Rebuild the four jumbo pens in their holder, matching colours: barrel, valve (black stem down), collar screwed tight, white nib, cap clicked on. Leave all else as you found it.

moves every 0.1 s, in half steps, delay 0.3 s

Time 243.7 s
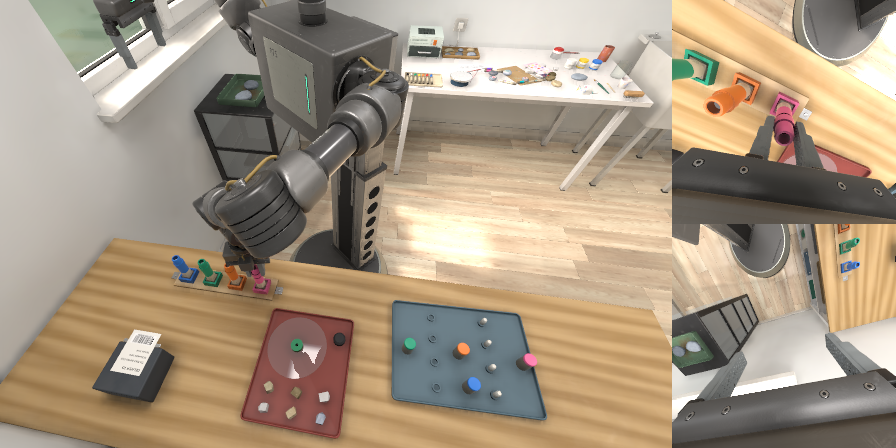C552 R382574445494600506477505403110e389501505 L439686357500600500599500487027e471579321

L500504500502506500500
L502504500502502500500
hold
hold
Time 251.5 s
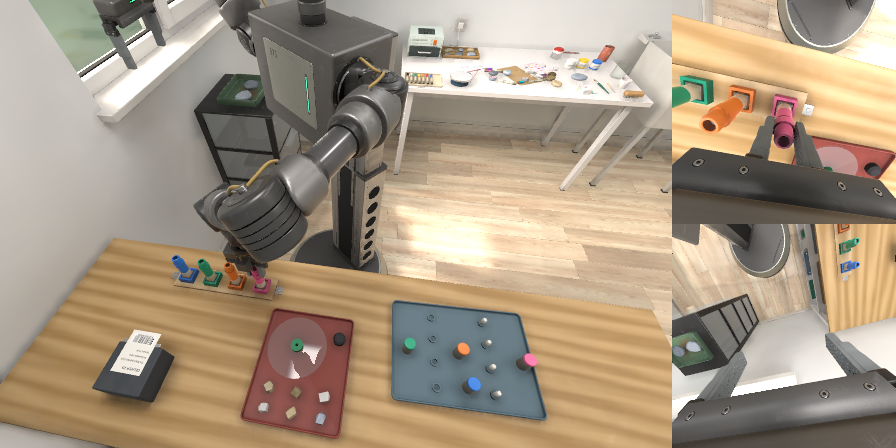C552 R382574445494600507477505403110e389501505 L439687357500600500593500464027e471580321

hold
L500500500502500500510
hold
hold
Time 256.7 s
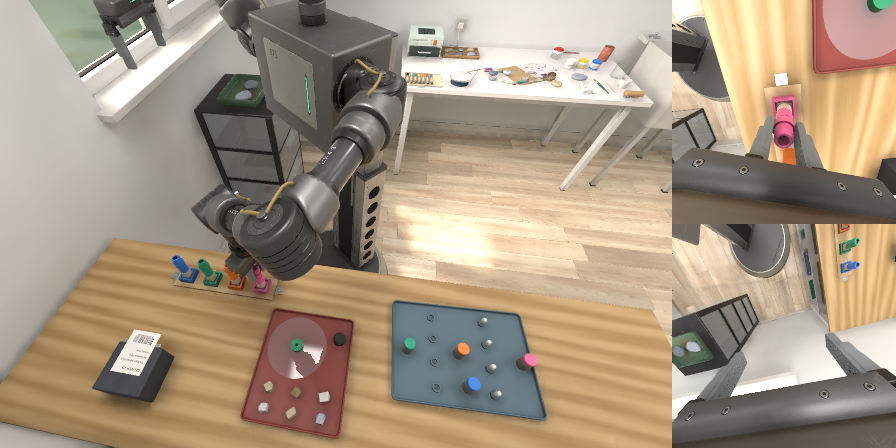C552 R382574445494600507477505403110e389501505 L439687357500600500435500424027e477591318

L500500500502612502500
L500500500502614500500
L500500500500612500500
L500500500500612500500e492482503
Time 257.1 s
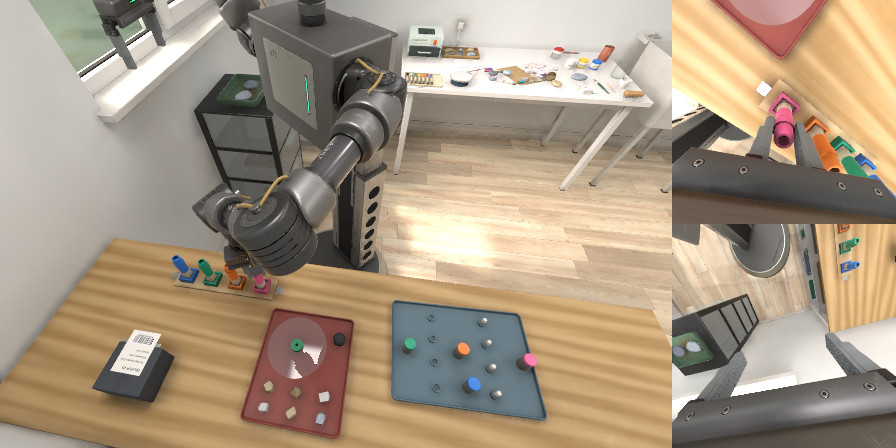C552 R382574445494600507477505403110e389501505 L439687357500600500400500492027e475587318

L500500502500614500500
L498500502500614500500
L500500502500614500500
L500500500502612500500e494484501
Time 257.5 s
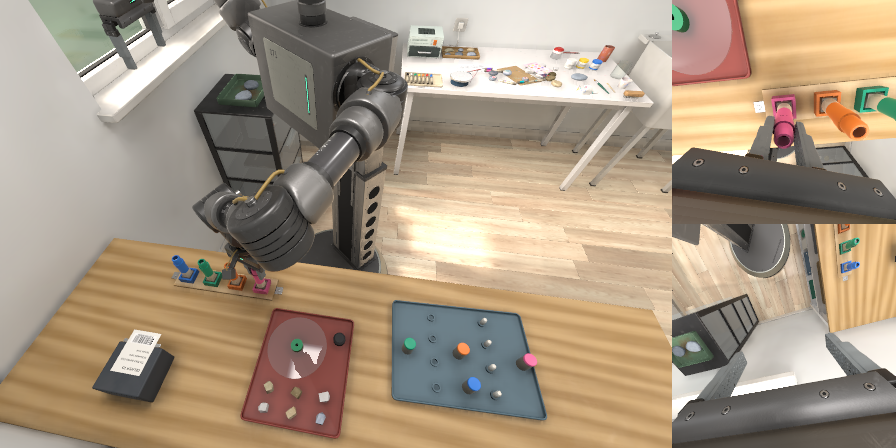C552 R382574445494600507477505403110e389502505 L439687357500600500423501563027e473585319

L500500500502614500500
L500500502502612500500
L500500502502614500500e500498498
L500500502502614500500e505504494
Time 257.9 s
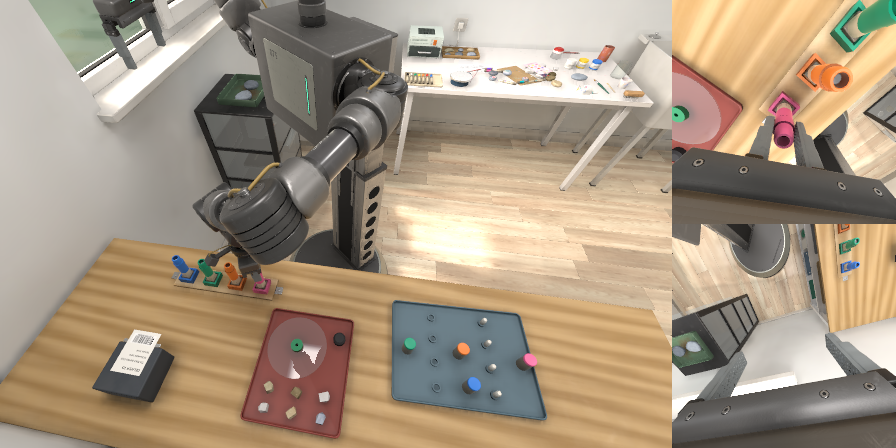C552 R382574445494600507477505403110e389501505 L439687357500600500489500599027e472582320

L500500502502614500500
L500500502502612500500
L500500502502614500500e502500496
L500500502502612500500e505506494
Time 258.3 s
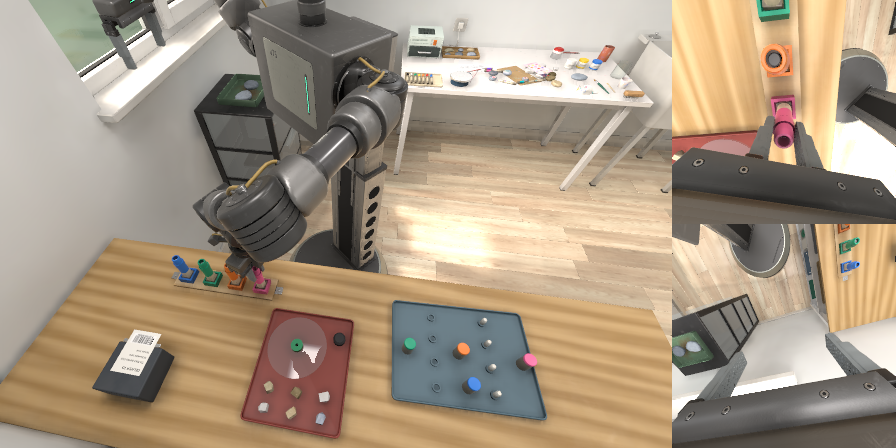C552 R382574445494600507477505403110e389501505 L439688357500600499562500578027e471581320

L502500500500612500500
L502500500500614500500
L500500500500614500500
L500500500500590498500
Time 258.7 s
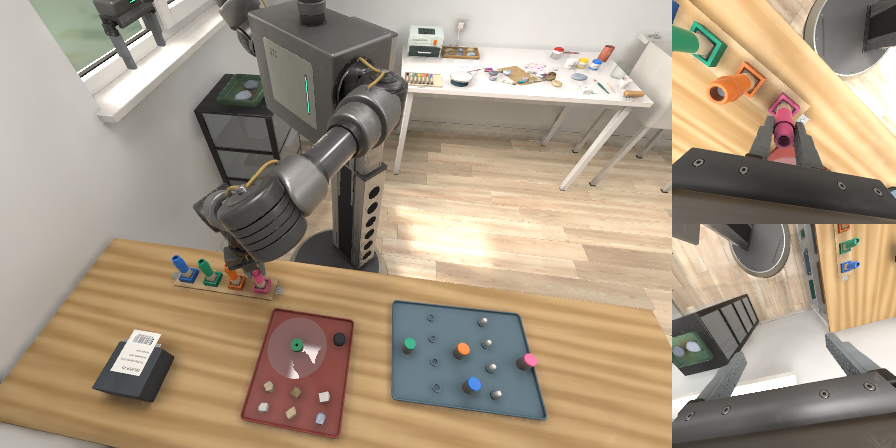C552 R382574445494600507477505403110e389501505 L439688357500600500599500512027e472581320

L500500502500548498500
hold
hold
hold
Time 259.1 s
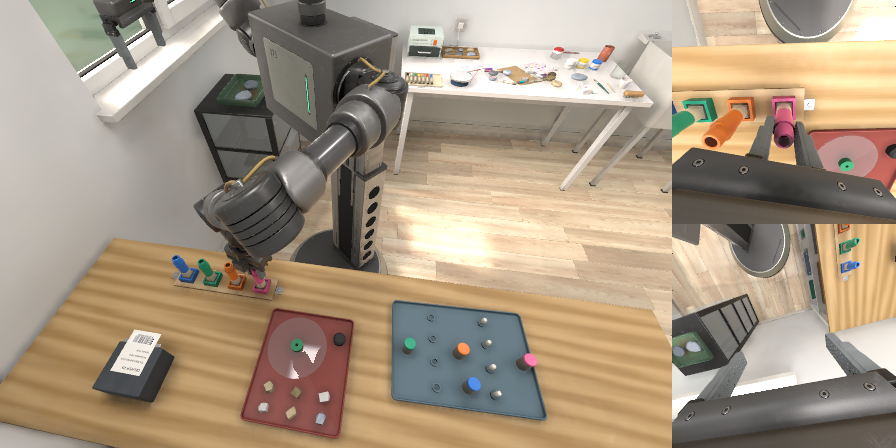C552 R382574445494600507477505403110e389501505 L439688357500600499589500454027e470580321

L500500500502500500510
hold
hold
hold
L500498500500476500500
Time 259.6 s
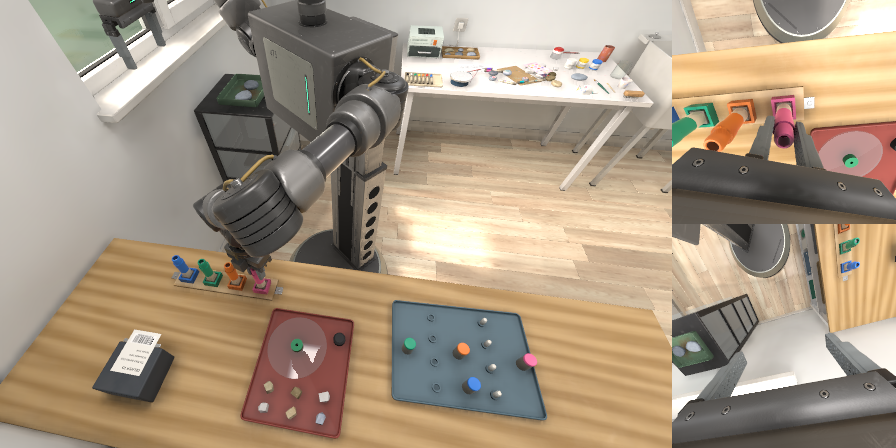C552 R382574445494600507477505403110e389501505 L439688357500600500588500453034e470580321

L500498500500436500500
L502500500500402500500
L502502500500390500500e507512495
L500500500500386500500
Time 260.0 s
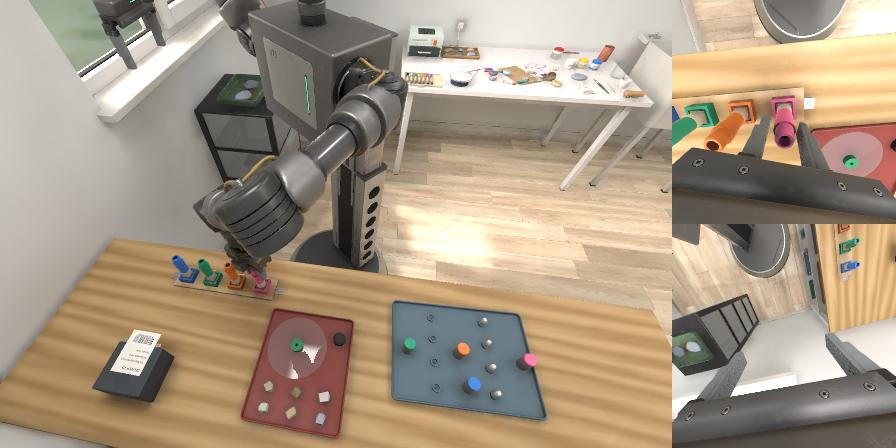C552 R382574445494600507477505403110e389501505 L439687357500600500593500462037e471580321

L500500500498386500500
L500500500498388500500
L500500500500388500500
L500498500500388500500e509510495
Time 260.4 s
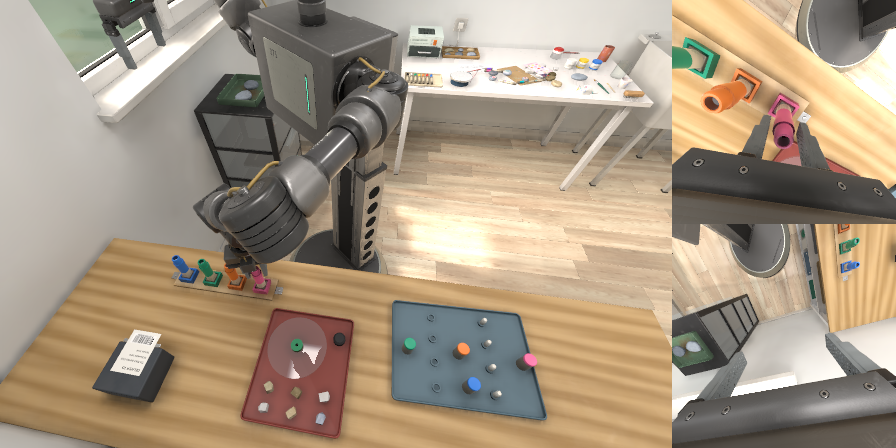C552 R382574445494600507477505403110e389501505 L439688357500600500593500536037e473583320

L502500500500388500500
L500500500500386500500
L500500500500388500500
L500500500498388500500e504514498
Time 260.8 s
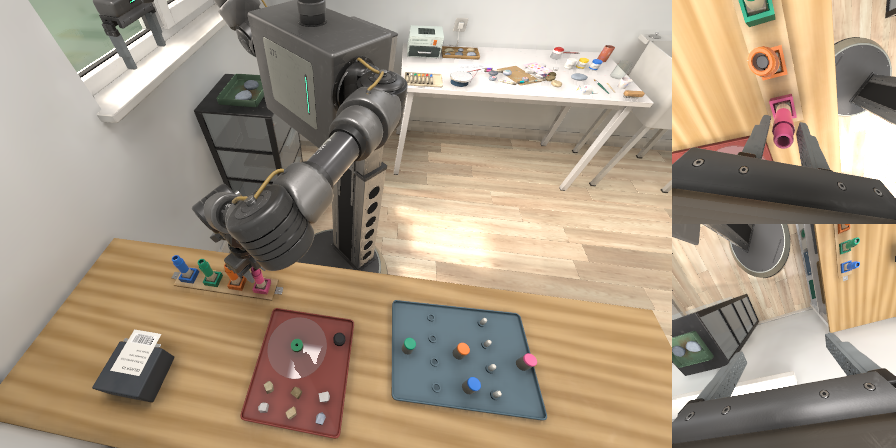C552 R382574445494600507477505403110e389501505 L439687357500600500542500591037e474586319

L500500502498388500500
L500500500500388500500
L500500500500386500500e506508497
L500500500500388500500
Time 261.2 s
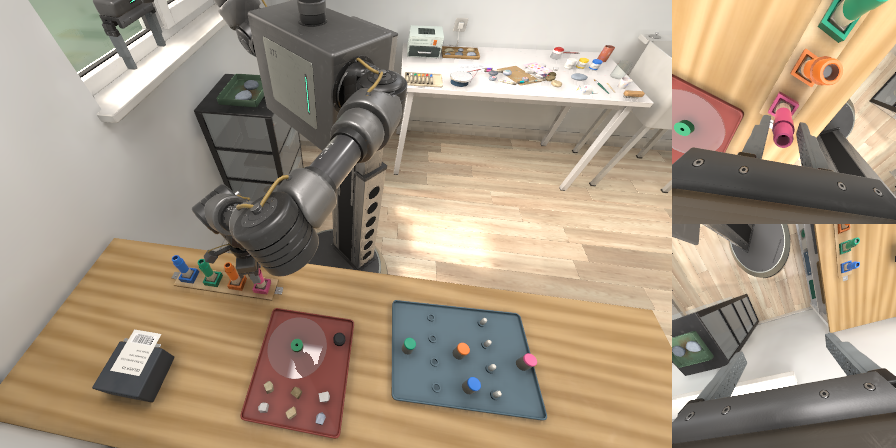C552 R382574445494600507477505403110e389501505 L439688357500600500466500594037e476589318

L500500500500388500500
L500500500500388500500
L500500500500388500500
L500500502500388500500e498500502
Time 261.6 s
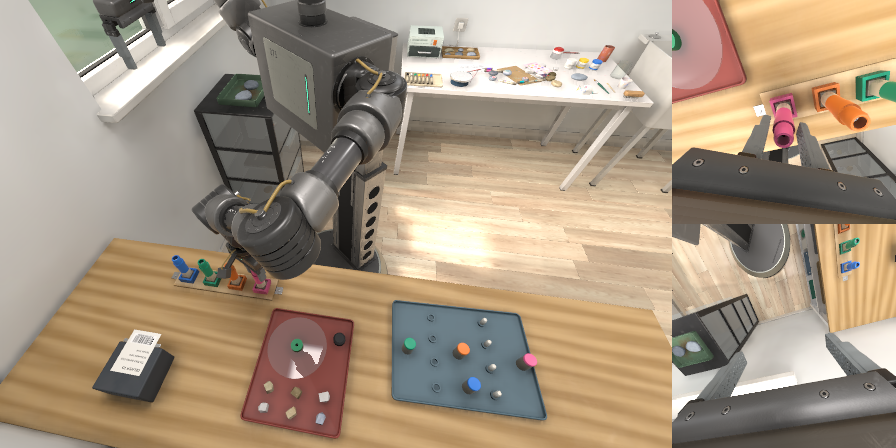C552 R382574445494600507477505403110e389501505 L439688357500600500410500544037e477592318

L502500500500386500500e494484501
L500498500500388500500
L500500502500388500500
L500500500500388498500
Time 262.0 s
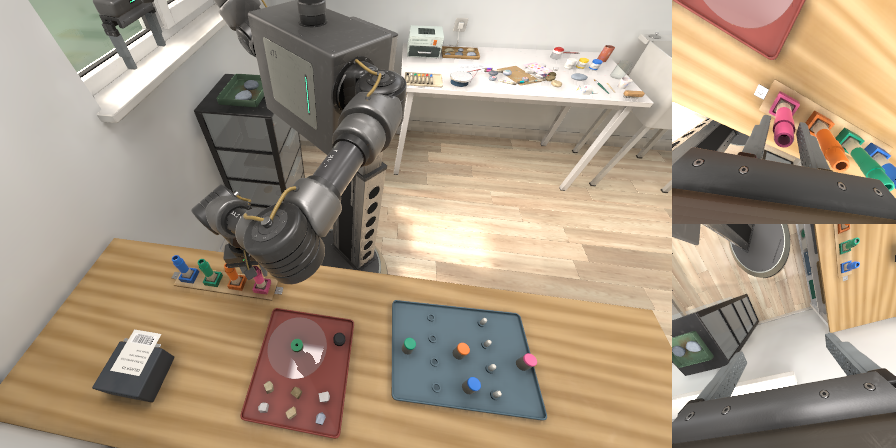C552 R382574445494600507477505403110e389501505 L439688357500600500405500468037e477592318

L500500500500388500500e496494502
L500500498500386500500e494484501
L500498500500388500500
L500500502500402500500
